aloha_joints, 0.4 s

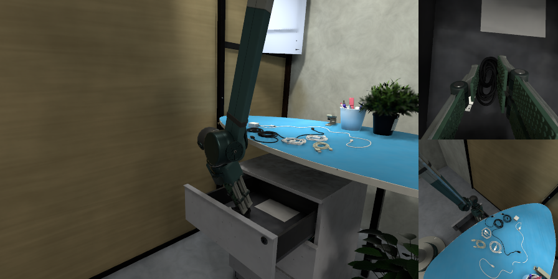R joints -34 71 164 -26 91 -105, 775 333 508, 23 -38 -90, -68 -72 13, 31. Torso joints 163. Camera -111 368 998, 96 10 -26, 10 -99 0
[-0.586, 1.238, 2.862, -0.458, 1.593, -1.828, 0.19, 0.163]

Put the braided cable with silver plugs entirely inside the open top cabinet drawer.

[-0.582, 1.269, 2.872, -0.454, 1.592, -1.831, 0.18, 0.163]
